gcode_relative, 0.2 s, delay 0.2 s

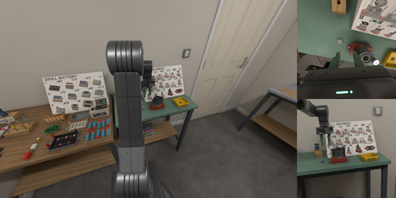R 549 -181 988, 0 0 -100, 35 -94 0, 40. Base. Camera -84 -23 1427, 78 -21 -59, -26 -97 0

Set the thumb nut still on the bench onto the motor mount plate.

G91 G1 X1.1 Y12.0 Z-30.7 A0.0 B0.1 C15.2 S40.2
